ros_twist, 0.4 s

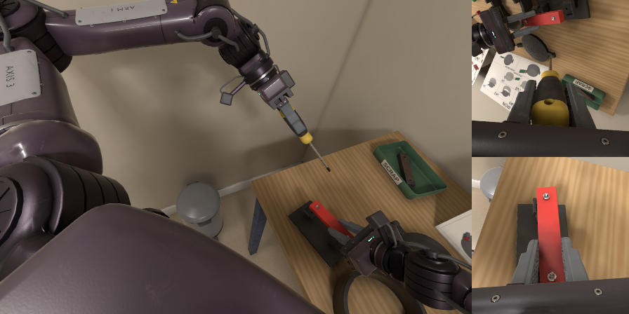R 412 -53 959, 35 58 -74, 93 -32 19, 25. L 478 147 1149, 6 -73 -68, 65 55 -53, 33. Base. Camera 114 44 1507, 47 35 -81, 60 -80 0

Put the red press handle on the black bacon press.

right_twist: {linear: {x: 0.004, y: 0.008, z: -0.046}, angular: {x: 0.00, y: 0.00, z: 0.00}}
right_gripper: {position: 0.000}
left_twist: {linear: {x: 0.001, y: 0.000, z: 0.000}, angular: {x: 0.00, y: 0.00, z: 0.00}}
left_gripper: {position: 0.000}
cmd_vel: {linear: {x: 0.000, y: 0.000}, angular: {z: 0.000}}
